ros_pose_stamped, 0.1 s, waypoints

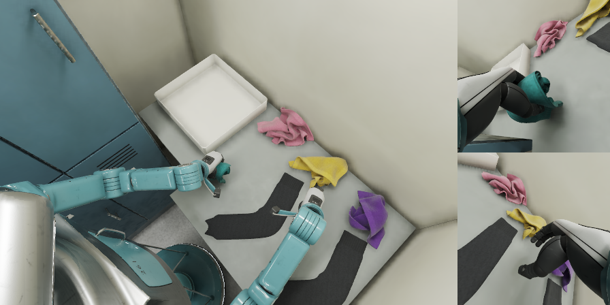R 541 -298 903, 0 0 -100, 100 0 0, 60, tips 15 9 124, 21 84 125, 4 84 125. L 482 22 885, 0 0 -100, -98 -21 0, 19, tips 15 -30 125, 21 -64 125, 4 -64 125. Base. Camera 266 -257 1744, 31 30 -90, 57 -82 -7
right_pose: {position: {x: 0.5412, y: -0.2976, z: 0.9028}, orientation: {x: 0.707, y: 0.707, z: 0.000, w: 0.000}}
right_gripper: {position: 0.0596}
right_thumb: {thumb_x: 0.0153, thumb_y: 0.0095, thumb_z: 0.1241}
right_index: {index_x: 0.0211, index_y: 0.0841, index_z: 0.1254}
right_middle: {middle_x: 0.0039, middle_y: 0.0840, middle_z: 0.1250}
left_pose: {position: {x: 0.4816, y: 0.0219, z: 0.8851}, orientation: {x: -0.778, y: 0.629, z: -0.001, w: 0.002}}
left_gripper: {position: 0.0194}
left_thumb: {thumb_x: 0.0150, thumb_y: -0.0295, thumb_z: 0.1247}
left_index: {index_x: 0.0211, index_y: -0.0641, index_z: 0.1252}
left_middle: {middle_x: 0.0041, middle_y: -0.0638, middle_z: 0.1247}
base: {forward: 0.0000, left: 0.0000, turn_left: 0.000}

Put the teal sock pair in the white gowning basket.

right_pose: {position: {x: 0.5407, y: -0.2985, z: 0.9023}, orientation: {x: 0.707, y: 0.708, z: 0.000, w: 0.000}}
right_gripper: {position: 0.0595}
right_thumb: {thumb_x: 0.0152, thumb_y: 0.0098, thumb_z: 0.1241}
right_index: {index_x: 0.0211, index_y: 0.0844, index_z: 0.1254}
right_middle: {middle_x: 0.0039, middle_y: 0.0846, middle_z: 0.1248}
left_pose: {position: {x: 0.4880, y: 0.0275, z: 0.9002}, orientation: {x: -0.782, y: 0.624, z: -0.001, w: 0.002}}
left_gripper: {position: 0.0180}
left_thumb: {thumb_x: 0.0152, thumb_y: -0.0304, thumb_z: 0.1246}
left_index: {index_x: 0.0211, index_y: -0.0632, index_z: 0.1250}
left_middle: {middle_x: 0.0041, middle_y: -0.0636, middle_z: 0.1247}
